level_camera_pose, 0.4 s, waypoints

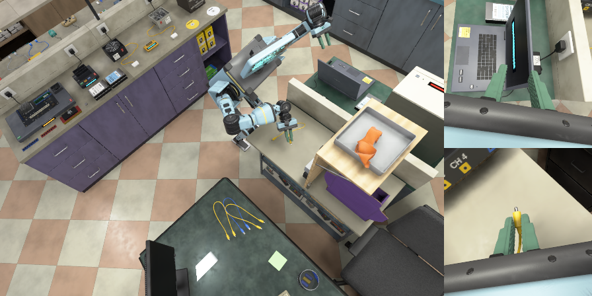R 198 1477 788, 16 75 -64, -97 1 -24, 12. L 458 1274 1314, 35 74 -57, -86 1 -51, 34. Base. Camera 1677, -13 88 45, 99 14 0
R549869447516575436403501476012 L615818578535574443414501449034 B500500500

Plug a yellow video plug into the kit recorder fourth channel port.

R565872434545575452426501433000
